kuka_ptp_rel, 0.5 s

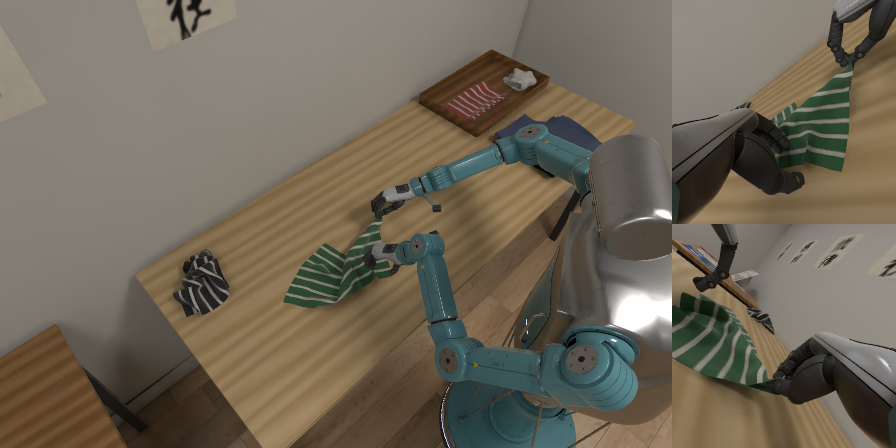R joints 65 53 -86 81 24 -2 49, 620 -250 72, 40 23 -88, 76 45 47, 0, tips 14 44 122, 21 54 125, 5 53 123. L joints 48 -4 -54 83 -1 -85 51, 540 -47 86, 5 0 -100, -100 6 -5, 42, tips 15 -18 124, 21 -76 126, 4 -75 125. Torso joints 305. Base. Camera 353 690 1223, 26 -57 -78, -92 -39 -2

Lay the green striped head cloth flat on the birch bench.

R: PTP_REL {A1 0.09, A2 0.04, A3 -0.06, A4 0.06, A5 0.02, A6 -0.03, A7 0.03}
L: PTP_REL {A1 5.32, A2 -2.04, A3 -7.46, A4 -12.84, A5 8.00, A6 9.74, A7 1.96}
L: GRIP(37.2)
L: SET_thumb({thumb_x 0.0, thumb_y -2.2, thumb_z 0.0})
L: SET_index({index_x -0.1, index_y 3.5, index_z 0.0})
L: SET_middle({middle_x 0.0, middle_y 2.4, middle_z -0.1})
